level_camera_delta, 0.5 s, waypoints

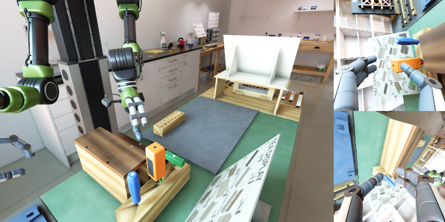R -361 307 324, 64 66 38, 16 -61 78, 25, tips 0 -22 145, 12 21 147, -12 21 147. L -79 270 409, 33 43 -84, -15 90 40, 51, tips 0 33 144, 12 -36 146, -12 -35 146. Base. Camera 534, -1 46 89, 100 1 0

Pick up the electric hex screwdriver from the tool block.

R500500500500500500501t500500500i500500500m500500500 L523503491461460546511t500508501i500496500m500496500 B500500500
